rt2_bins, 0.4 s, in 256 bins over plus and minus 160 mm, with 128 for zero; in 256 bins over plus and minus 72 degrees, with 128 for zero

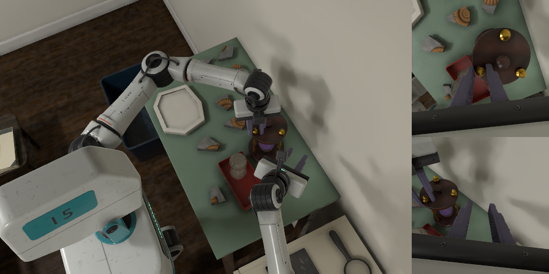R 579 29 270, 64 45 -63, 58 -82 0, 34. L 533 191 186, 0 0 -100, 96 -30 0, 25. Base. Camera 235 -337 1370, 11 43 -89, 91 -40 -8

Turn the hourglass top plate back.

0 128 128 128 128 128 128 186 128 128 122 128 128 128 255 128 128 128
